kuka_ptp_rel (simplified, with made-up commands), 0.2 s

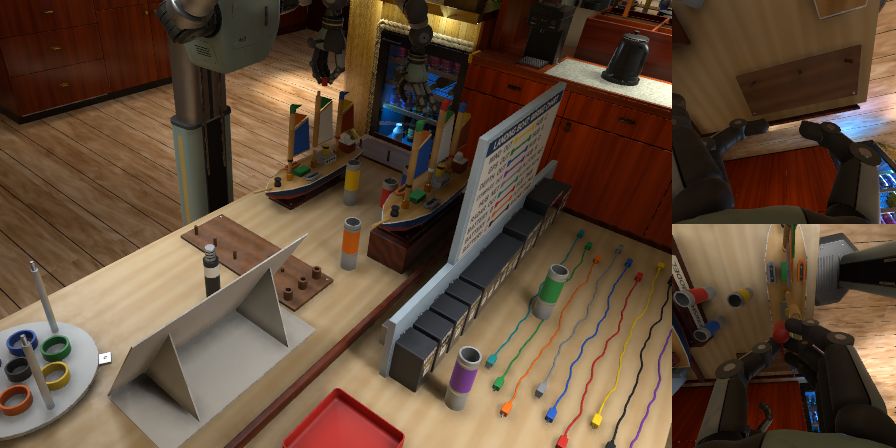R joints 132 13 -107 111 -68 37 15, 422 -6 1201, -3 -1 -100, -99 10 3, 0, tips 0 -11 145, 23 10 146, 0 6 147, -23 6 147. L joints 118 38 -130 91 -68 22 115, 581 293 1070, 0 0 -100, -91 43 0, 32, tips 0 26 129, 23 -103 129, 0 -24 131, -23 -103 129. Torso joints 829. Base. Camera 1187 -1312 1726, -38 72 -57, 86 51 7

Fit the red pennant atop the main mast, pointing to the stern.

R: PTP_REL {A1 -0.95, A2 -2.20, A3 1.20, A4 0.53, A5 1.01, A6 -0.97, A7 3.41}
R: SET_thumb({thumb_x 0.0, thumb_y 1.1, thumb_z -0.2})
R: SET_ring({ring_x 0.0, ring_y -1.4, ring_z -0.5})
L: PTP_REL {A1 -0.10, A2 -0.21, A3 0.00, A4 -0.25, A5 0.00, A6 0.10, A7 -0.03}
L: GRIP(31.9)
